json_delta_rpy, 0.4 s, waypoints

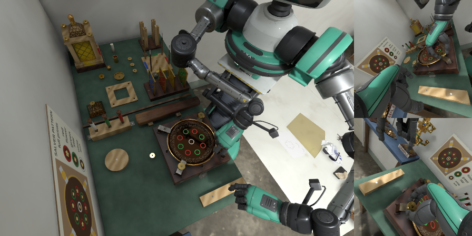R 399 170 116, -1 0 -100, 100 -4 -1, 20, tips 17 27 124, 25 61 125, 5 63 124, -10 43 56, -22 42 51. L 516 320 179, 5 -18 -98, -24 95 -18, 48, tips 15 -4 125, 15 -89 125, 6 -44 74, -9 -40 66, -21 -39 59. Base. Camera 755 188 805, -40 -31 -86, -71 70 8

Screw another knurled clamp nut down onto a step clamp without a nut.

{"right": {"position": {"x": 0.3, "y": 0.2, "z": -0.5}, "rotation": {"roll": -0.1, "pitch": 0.1, "yaw": 0.0}, "grip": 0.06, "thumb": {"thumb_x": 0.7, "thumb_y": 24.2, "thumb_z": -8.6}, "index": {"index_x": -2.2, "index_y": -10.0, "index_z": -3.2}, "middle": {"middle_x": 1.0, "middle_y": -12.9, "middle_z": -5.9}, "ring": {"ring_x": -0.2, "ring_y": -0.3, "ring_z": -0.3}, "little": {"little_x": 0.4, "little_y": 0.0, "little_z": -0.1}}, "left": {"position": {"x": 0.1, "y": -0.1, "z": -0.2}, "grip": 0.49, "thumb": {"thumb_x": 0.1, "thumb_y": -0.1, "thumb_z": 0.0}, "index": {"index_x": 0.0, "index_y": -0.5, "index_z": 0.0}, "middle": {"middle_x": 0.0, "middle_y": 0.0, "middle_z": 0.1}, "ring": {"ring_x": 0.0, "ring_y": -0.1, "ring_z": 0.0}, "little": {"little_x": 0.1, "little_y": 0.0, "little_z": 0.6}}}
